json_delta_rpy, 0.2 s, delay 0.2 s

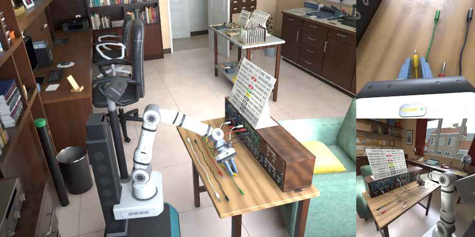R 581 -179 767, 33 -56 -76, -86 -51 0, 22. Camera 257 -1567 1862, 3 88 -47, 100 -7 -7

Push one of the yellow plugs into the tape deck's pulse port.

{"arm": {"grip": 0.00}}
